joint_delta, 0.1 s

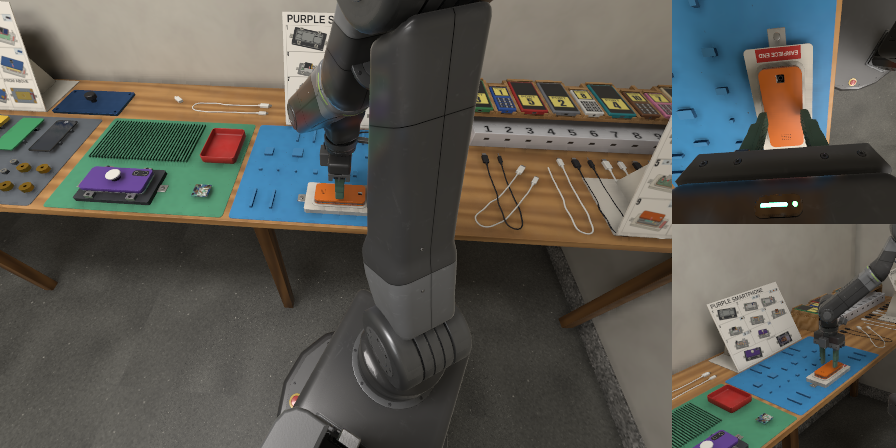R joints -55 26 105 0 49 120, 336 278 56, 0 0 -100, -90 -43 0, 44. Torso joints 367. Base. Camera -106 38 597, 51 29 -81, 50 -87 0

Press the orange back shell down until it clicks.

R500463478500560500536 B500500500
